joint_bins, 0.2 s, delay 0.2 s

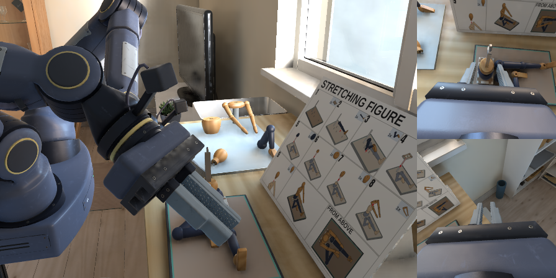R joints 130 33 112 113 91 -37 51, 393 -568 228, 65 -45 -61, -58 -82 -1, 17. L joints -38 64 32 92 85 -69 113, 435 -201 86, 69 -4 -72, -6 -100 -1, 48. Torso joints 415. Base. Camera 317 -891 462, 18 91 -38, 98 -20 -2

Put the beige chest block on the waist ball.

128 128 128 128 128 128 128 39 143 110 126 155 122 136 135 117 128 128 128 128
